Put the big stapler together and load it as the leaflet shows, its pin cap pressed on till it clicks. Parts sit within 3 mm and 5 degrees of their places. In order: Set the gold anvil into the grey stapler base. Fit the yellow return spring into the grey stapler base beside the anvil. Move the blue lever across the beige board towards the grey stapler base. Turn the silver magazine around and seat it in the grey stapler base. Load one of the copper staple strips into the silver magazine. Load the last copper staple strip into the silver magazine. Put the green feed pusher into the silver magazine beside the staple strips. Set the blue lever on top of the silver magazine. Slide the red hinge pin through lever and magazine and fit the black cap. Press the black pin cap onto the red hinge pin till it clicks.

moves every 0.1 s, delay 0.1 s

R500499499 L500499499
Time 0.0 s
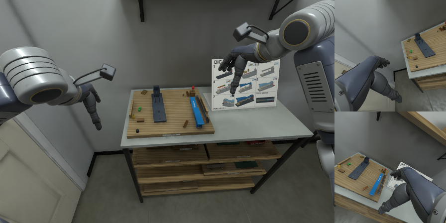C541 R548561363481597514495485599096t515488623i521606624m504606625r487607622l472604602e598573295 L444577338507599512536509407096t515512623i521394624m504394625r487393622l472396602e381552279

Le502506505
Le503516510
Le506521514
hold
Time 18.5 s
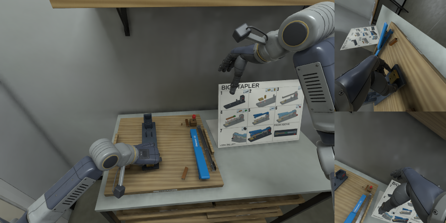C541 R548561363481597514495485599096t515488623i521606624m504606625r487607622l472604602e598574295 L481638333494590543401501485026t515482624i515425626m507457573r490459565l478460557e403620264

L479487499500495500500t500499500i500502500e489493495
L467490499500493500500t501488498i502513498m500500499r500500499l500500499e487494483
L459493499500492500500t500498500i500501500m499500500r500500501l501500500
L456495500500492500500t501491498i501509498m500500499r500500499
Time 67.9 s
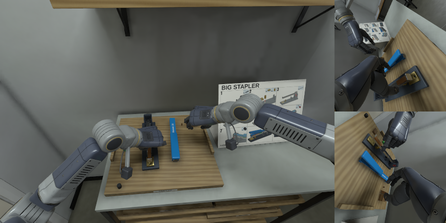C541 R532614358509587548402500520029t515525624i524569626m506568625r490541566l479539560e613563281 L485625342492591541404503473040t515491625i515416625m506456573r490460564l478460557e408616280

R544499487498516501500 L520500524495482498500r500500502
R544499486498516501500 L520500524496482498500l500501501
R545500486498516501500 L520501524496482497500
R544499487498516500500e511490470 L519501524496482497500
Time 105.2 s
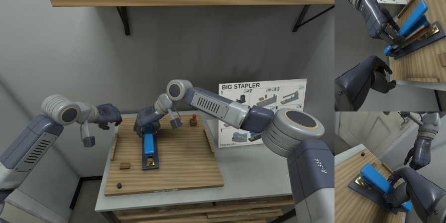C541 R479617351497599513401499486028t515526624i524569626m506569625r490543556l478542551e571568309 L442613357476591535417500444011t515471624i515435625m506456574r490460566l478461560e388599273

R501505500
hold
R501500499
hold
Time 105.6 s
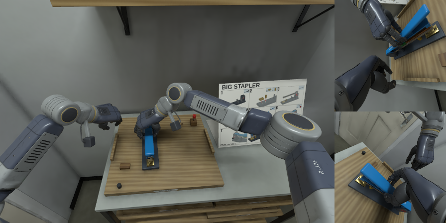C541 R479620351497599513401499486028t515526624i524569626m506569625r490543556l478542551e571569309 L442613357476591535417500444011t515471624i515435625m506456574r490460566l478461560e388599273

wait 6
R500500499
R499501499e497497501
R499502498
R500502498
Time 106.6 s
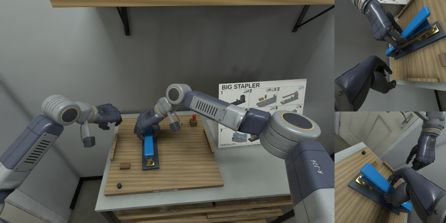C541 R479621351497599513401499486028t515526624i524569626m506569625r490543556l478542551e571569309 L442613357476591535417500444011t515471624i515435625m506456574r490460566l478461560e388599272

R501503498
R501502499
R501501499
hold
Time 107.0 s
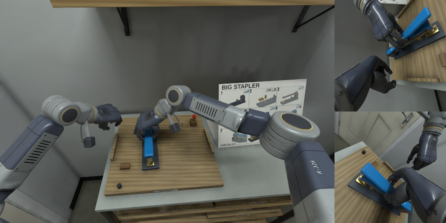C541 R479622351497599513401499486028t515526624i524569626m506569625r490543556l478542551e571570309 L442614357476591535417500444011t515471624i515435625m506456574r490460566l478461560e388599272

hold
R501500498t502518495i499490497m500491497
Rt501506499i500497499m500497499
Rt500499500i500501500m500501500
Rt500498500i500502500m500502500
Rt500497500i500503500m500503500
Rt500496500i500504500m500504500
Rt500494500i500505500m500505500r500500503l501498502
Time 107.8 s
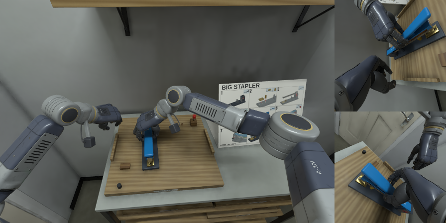C541 R479623351497599513401499486035t515522624i524572626m506572625r490543556l478542551e571570309 L442614357476591535417500444011t515471624i515435625m506456574r490460566l478461560e388599272

Rt500496500m500503500r500499504l500499502
Rr500498507l501498506
Rr500499504l500499503
R501498499r500500504l501498504
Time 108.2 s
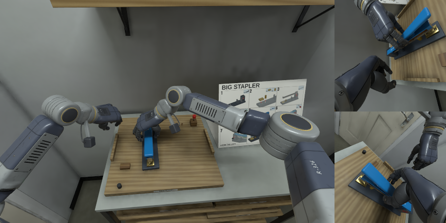C541 R479623351497599513401499486043t515518624i524576626m506576625r490541561l479540555e571570309 L442614358476591535417500444011t515471624i515435625m506456574r490460566l478461560e388599272

R501493499i500499500r500500502l500499503
R501487499r500500502
R501484499r500500502
R501486499l500500501
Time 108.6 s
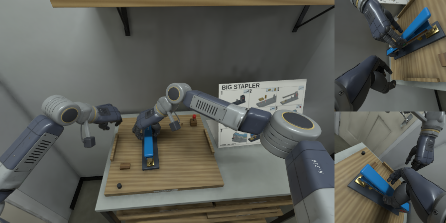C541 R479619351497599513401499486043t515518624i524576626m506576625r490541564l478539558e571569309 L442614358476591535417500444011t515471624i515435625m506456574r490460566l478461560e388599272

R501492499r500499501
Rr500499501
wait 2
Rt500499500i499502500
Rt500493501i498509501m499491497
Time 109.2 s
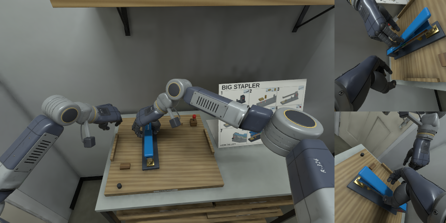C541 R479616351497599513401499486043t515518624i524575626m506576625r490540566l478539559e571567309 L442614358476591535417500444011t515471624i515435625m506456574r490460566l478461560e388599272

Rt500482501i496519501m499475480
Rt500477500i493525499m500469459
Rt500477498m500479459
Ri498512497m501493470
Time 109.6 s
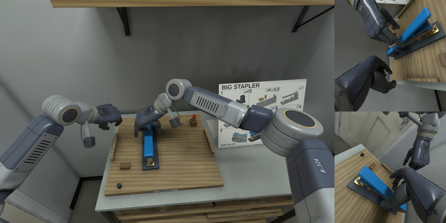C541 R479616351497599513401499486059t515498625i518599626m505546595r490540566l478539559e571567309 L442614358476591535417500444011t515471624i515435625m506456574r490460566l478461560e388599272

Ri498504498m501499488
Rm500500495
Rm500500498
R503499500t500507501i499493500 L502500494500501500500t500503501i500497500
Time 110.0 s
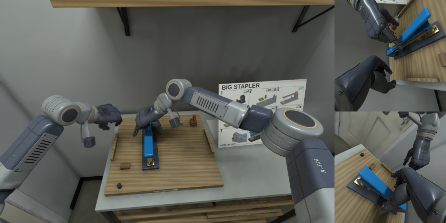C541 R479616351497599513401499486070t515488623i516602625m506544575r490540566l478539559e571567309 L442614358476591535417500444011t515471624i515435625m506456574r490460566l478461560e388599272

R508499503502501500500t500511501i499489500 L504503486500503500500
R512500507503502500500t500515501i500489500 L506507477500506500500t500503500
R516500508503503501500t500512500i500489500 L508510469501508500500
R518500510504503501500t500512500i500488500e513499496 L510513463501510500500
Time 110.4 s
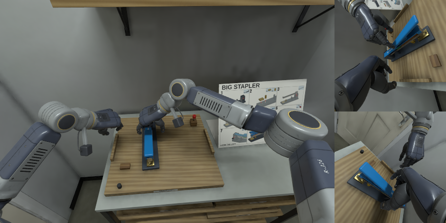C541 R482617354497599516401499488051t515501624i515591625m506544574r490540566l478539559e573567308 L444616351479591536414500449015t515474624i515432625m506456574r490460566l478461560e388602268

R521500512505503500500t500513500i500488500 L511515458500511501500
R524501514506504500500t500513500i500488500 L511516455500512501500e505514462
R526502516506504501500t500511500i500489500 L511517454500512500500e507513458
R527501517506504500500t500509500i500495500 L511517454500512500500
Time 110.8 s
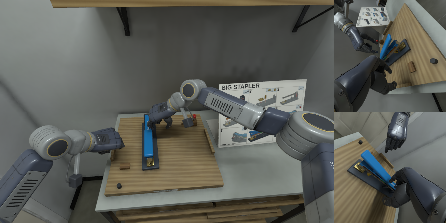C541 R492617360497597524400499494029t515516624i515576625m506544574r490540566l478539559e579567306 L448623333485590541407500464015t515475624i515432625m506456574r490460566l478461560e390609252

R527500518506504500500t500503500i500498500 L511516456500512500500
R525500516506504500500t501506499i501490498m500500499r500500499l501501500 L510513463500510500500e503496463
R521501513505504500500t500501500i500497500m500499500r499500500 L508510473500508500500e481471476
R517501510504503500500t501508499i501492499m500500499r500500499 L505508480499506500500e462445488
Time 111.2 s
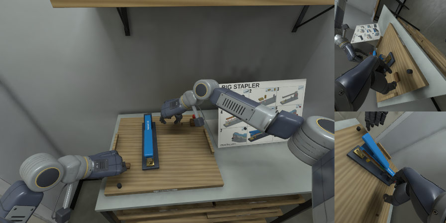C541 R503617368499595532400499499017t515523624i516568625m506544574r490540566l479539559e586569304 L453629316491589544402500480015t515475624i515432625m506456574r490460566l478461560e394612233

R517501511504503499500t501519495i502484495m500500497r500500498l500500498 L503508483499504500500e464440495
R521501514505503499500t500504499i500496499m500501500r501500500l500499500 L502511486499503500500e478457498
R526501516506504500500t499494501i498507501m500500502r500500501l500500501 L502512490500502500500e489474499
R528501517507504500500i498513503m500500502 L502507495e493484502
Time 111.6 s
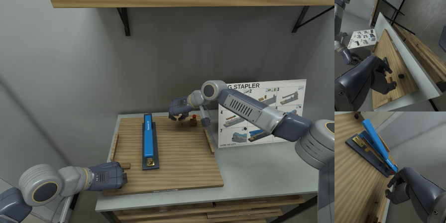C541 R511618375501592538400500504002t516534622i517558623m506544572r490540565l479539558e590570301 L454634310494590543401500486015t515475624i515432625m506456574r490460566l478461560e381591229

R528501517507504499500m500500501l500500501 Le495490504
R527501517506504499500
R525501516506505499500
R522501514505504499500e506502495 L500500499
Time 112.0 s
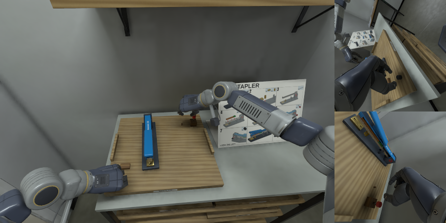C541 R523619383505588547401500511017t515524624i515569625m506544574r490540566l479539560e594572298 L454635309494590543401500486015t515475624i515432625m506456574r490460566l478461560e379586229

R520501512505503499500e505501496
R517502511504503500500e503503497
R514505508503502500500
R508506505502501499500
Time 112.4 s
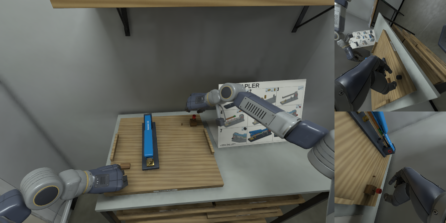C541 R531620389508585552401499516018t515524624i515569625m506544574r490540566l479539560e596573297 L454635309494590543401500486015t515475624i515432625m506456574r490460566l478461560e379586229

R504507502
hold
R500501499
hold
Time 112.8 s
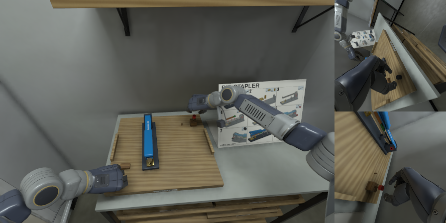C541 R533622390509584553401500516018t515524624i515569625m506544574r490540566l479539560e596575296 L454635309494590543401500486015t515475624i515432625m506456574r490460566l478461560e379586229

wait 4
R501507499 L500507500e497495506
R501515499 L500515501e495492509
R500517500 L500517501e496493510
R500514499 L500514500e497495507
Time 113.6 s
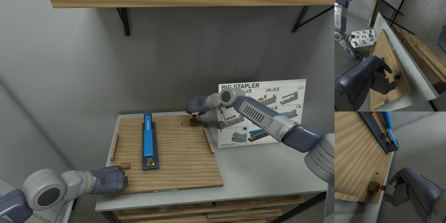C541 R533626390509584553401500516018t515524624i515569625m506544574r490540566l479539560e596576296 L454638309494590543401500486015t515475624i515432625m506456574r490460566l478461560e378584231

R500507499 L500507499
hold
R500499498
Rt500504500i500497500 Lt500496500i500504500
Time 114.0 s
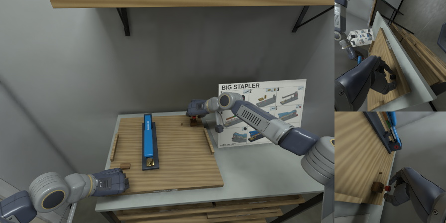C541 R533630390509584553401500516018t515524624i515569625m506544574r490540566l479539560e595579296 L454642310494590543401500486015t515475624i515432625m506456574r490460566l478461560e377583232

Rt500512500i500490500 L500500499t500491500i500509500
Rt500512500i500490500 Lt500494499i500506499m500500499r500500499
Rt500502500i500499500 Lt500498500i500503500m499500500r500499500
Rt501507498i501493498m500500498r500500499l500500499 Lt500497500i500504500
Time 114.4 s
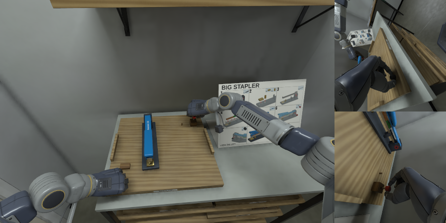C541 R533630390509584553401500516006t515532624i515562625m506544574r490540566l479539560e595579296 L454642310494590543401500486006t515468624i515439625m506456574r490460566l478461560e377583232

Rt502514495i503485495m500500497r500500497l501500497 Lt500498501r500500501
Rt502519493i503482493 Lt500497500
Rm500500497r500500497l501501497 Lt501495499i501506498m501500499r500500499
Rt502518494i503482494m500500497r500500497l501501497 Lt501488496i502513495m501500497r500500497l501500498
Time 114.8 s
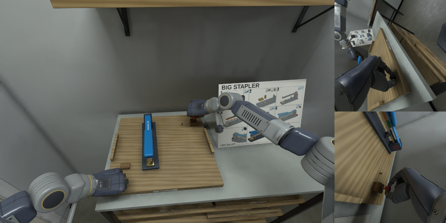C541 R533630390509584553401500516004t515534624i516561625m506544572r490540564l479539557e595579296 L454642310494590543401500486005t515468625i515440626m506456574r490460566l478461560e377583232

Ri503482494m500500497 Lt502482493i503519492
Rm500500497r500500497l500500498 Lt502481493m500500497r500500497l501500497
Ri502482493m500500497r500500497l500500498 Lt502480493i504519493m500500497r500500497
Lm500500497r500500497l501500497
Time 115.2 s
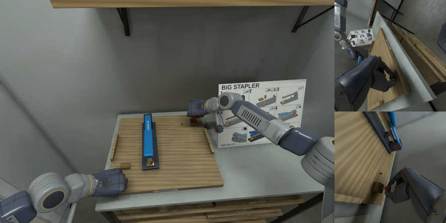C541 R533630390509584553401500516004t515534624i516561625m506544568r490540561l479540555e595579296 L454642310494590543401500486002t515466624i516442625m507456571r490460563l479461557e377583232

Rm500500497r500501498l500501498 Lm500500497r500500497
hold
R501498499 L500500498t505482494m500500497r500499497l500500498
R500489499m500501498r499501499l500501499 L500493499498499500500e495490510
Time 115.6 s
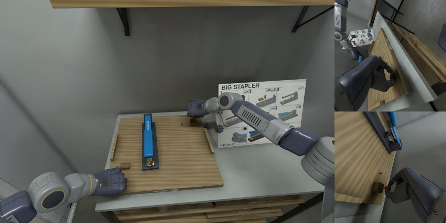C541 R533630390509584553401500516004t515534624i516561625m507544565r490541558l479541552e595579296 L454642310494590544401500486001t513466624i521443626m507456568r490460560l479461555e377583232

R500479499500501501500 L500487503497498500500e492482519
R498475499498503501500 L501488510494494499500t507486495i497515493m500500497r500499498l500499498e494490525
R496477500495505501500m500500499r500501499 L501494515491491498500t507486496i497515494
R492487500491507502500 L502497519490489497500t507486496i498514494m500499498
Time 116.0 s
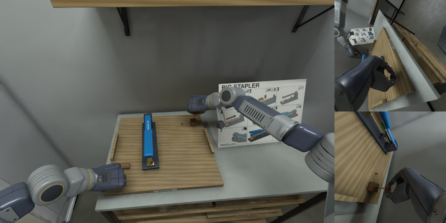C541 R533622390509585552402500518004t515534624i516561625m507545563r490541557l478542551e596574297 L454638312493592539402500481001t514466624i521443626m507456565r490459558l479461553e375578239

R490497500487510503500 L501497521489488497500t503484495m500499499r499499499l500499499
R489501500486512504500 L501497522488487496500i502515494
R489501501487512505500e481491512 L501497522488487495500t499483494r499499499l500499500e505511527
R489501500487512505500 L501497522489487495500i502516494l500499500e506511524
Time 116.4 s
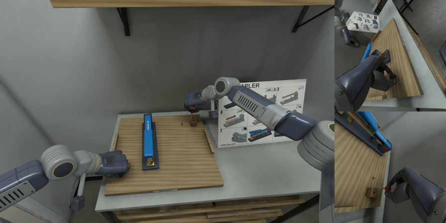C541 R529620390511593535405500532004t515534624i516561625m507545563r490542556l478542551e590570301 L455637320492598521407500464003t519466624i517442625m507455563r490458556l478459551e375581252

R490501500487511506500 L501496521489487494500
R490501500488511506500 L501496521489487493500t500482493i502518493r500499500
R490502500488512507500 L501497522490487493500i503518493
R490501500488512508500 L500498522490487493500
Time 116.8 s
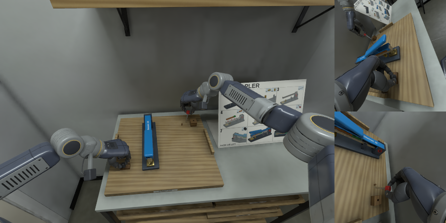C541 R524622390507599514412500548004t515534624i516561625m507545563r490542556l478542551e582568305 L455636329499600502416500446002t518466624i516442625m507455563r490457556l478458551e378584261

R491502499488511508500 L500497521490487492500
R491502499489511508500 L500497521491487492500i504519492
R491502499490512509500 L499498521492487492500e505503513
R491502499490512510500 L499498521492487491500t500482494i503520492e505504512
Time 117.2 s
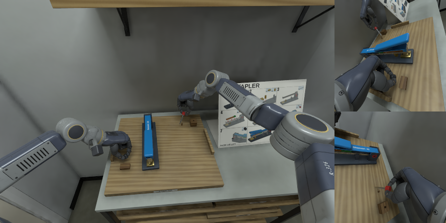C541 R519623389496600495422500562004t515534624i516561625m507545563r490542556l478542551e576569307 L455635339512599488428500431002t518466624i516442626m507455563r490457556l478458551e380586268

R492502499490512510500 L500498520492487490500e506506511
R491502499490511510500 L500498520493488489500
R491502499491511511500 L499498520493487489500
R491503498492512511500 L499498520493487489500
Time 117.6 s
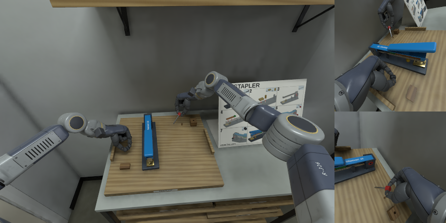C541 R514623389479596482434500575004t515534624i516561625m507545563r490542556l478542551e572571308 L455634348530593480442501418002t516466624i516442625m507455563r490457556l478458551e383589272

R492503498492512512500 L500498520494487489500i503518492
R492502498493511512500 L500497519495487489500
R493503498493511512500 L500498519495487489500
R492503498493512513500e505511496 L499498519496487488500e507508504
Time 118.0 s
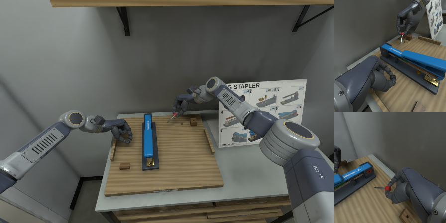C541 R509625389459588476449500586004t515534624i516561625m507545563r490542556l478542551e573576307 L456633357549584478460500408002t516466624i516442625m507455563r490457556l478458551e386593274

R491504497494512513500 L500499519497487488500
R492503497495512513500 L499499519497487488500
R492504497495512514500 L500499518498487488500
R492506497496511514500 L500498518499487488500
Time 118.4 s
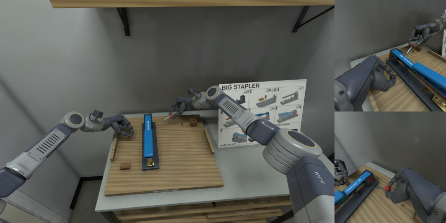C541 R504626388439576477465500594004t515534624i516561625m507545563r490542556l478542551e577582304 L456633366568572485478500402002t516466624i516442625m507455563r490457556l478458551e389598275

R492507496497511513500 L500498518499487487500
R494507496498510512500 L501499518499487487500
R495507497498508510500 L501499517500488488500e510512501
R496506498499506508500 L501499515501489489500
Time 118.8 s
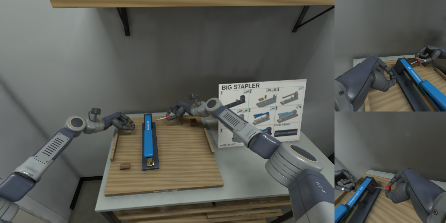C541 R500629388422561485481500598004t515534624i516561625m507545563r490542556l478542551e580591300 L456632375582557498498500400002t516466624i516442625m507455563r490457556l478458551e393605274

R498504498499505506500 L501499513501490491500
R499502498 L506499508500493494500
R500500498500501501500 L510499505501496496500
L508499502t501481493
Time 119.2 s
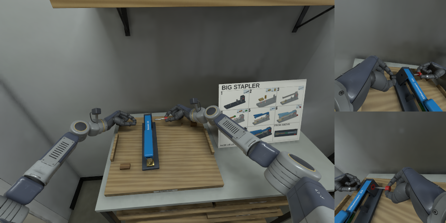C541 R498631388416554490488500599004t515534624i516561625m507545563r490542556l478542551e580596297 L457631382588546511512500401002t516466624i516442625m507455563r490457556l478458551e396609274

L503499500
L501499499
L501499499
L501499499499500500500
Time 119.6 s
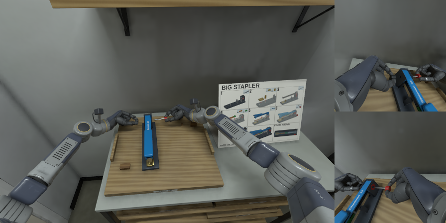C541 R498631388416553490488500599004t515534624i516561625m507545563r490542556l478542551e580596297 L459631383589544512513501401002t516466624i516442625m507455563r490457556l478458551e397610274

L501499499
L501499499500500500500
hold
hold
R497499499
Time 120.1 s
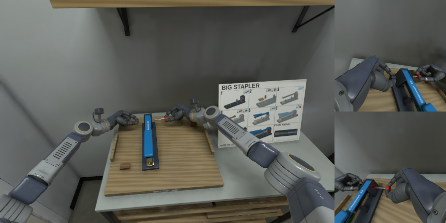C541 R498631388416553490488500599004t515534624i516561625m507545563r490542556l478542551e580596297 L459631383589544512513500401002t516466624i516442625m507455563r490457556l478458551e397610275

R493500499
R492500499
R493499498e496497504
R491499497e496497504
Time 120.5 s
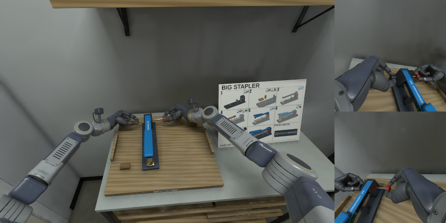C541 R496631388416553490488500599004t515534624i516561625m507545563r490542556l478542551e578596298 L459631383589544512513500401002t516466624i516442625m507455563r490457556l478458551e397610275

R489499497e494498503
R488499497
R488499497
R487499496
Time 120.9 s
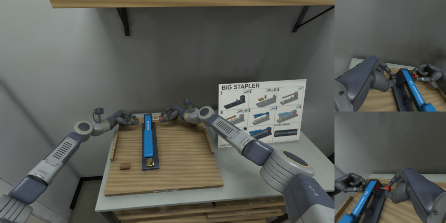C541 R491631387416553490488500599004t515534624i516561625m507545563r490542556l478542551e577595299 L459631383589544512513500401002t516466624i516442625m507455563r490457556l478458551e397610275

R486499496
R487499497
R490499498
R494499498
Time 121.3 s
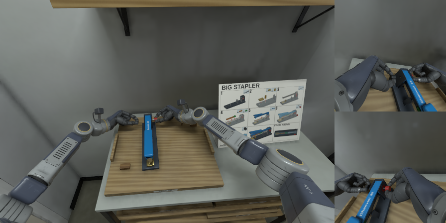C541 R485631386416553490488500599004t515534624i516561625m507545563r490542556l478542551e574595300 L459631383589544512513500401002t516466624i516442625m507455563r490457556l478458551e397610275

R498499498
R499499498
R500499498
hold
